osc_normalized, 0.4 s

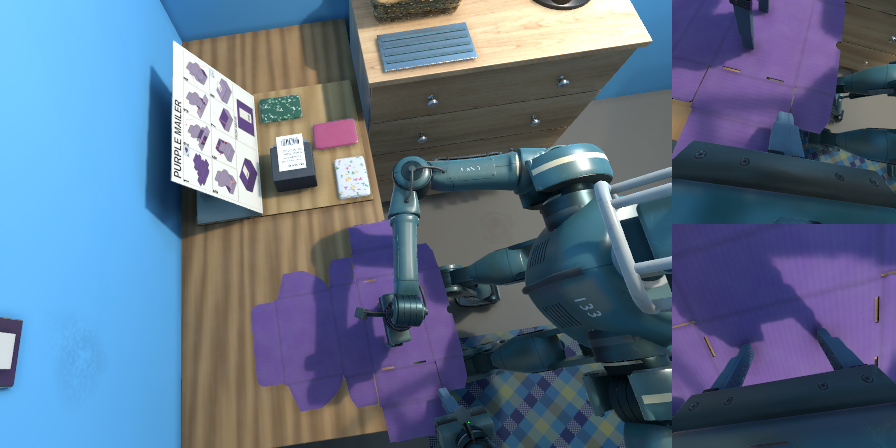R 454 6 796, 14 0 -99, 2 -100 0, 89. L 355 188 822, 11 -65 -75, -99 -8 -8, 0. Base. Camera 546 102 1822, -1 -35 -94, -99 15 -5

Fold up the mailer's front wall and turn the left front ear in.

[0.000, 0.000, 0.000, 0.000, 0.000, 0.000, -0.64, -0.224, 0.078, -0.024, -0.442, 0.014, 0.003, 0.98, 0.000, 0.000, 0.000]
